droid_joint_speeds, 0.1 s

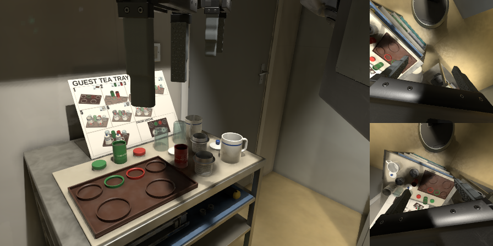R joints 126 28 -89 137 -77 34 -156, 352 -162 409, 0 0 -100, 0 100 0, 110. L joints 134 17 -108 130 -59 29 -155, 372 107 389, 0 0 -100, 0 100 0, 110. Torso joints 868. Base. Camera 286 361 442, 22 -91 -36, -97 -24 2

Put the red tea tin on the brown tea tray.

[-0.03, 0.00, -0.02, -0.03, -0.02, -0.03, 0.23, 0.00, 0.00, -0.01, 0.00, -0.01, 0.00, 0.00, 0.00, 0.00, 0.000, 0.000, 0.000, 0.00]
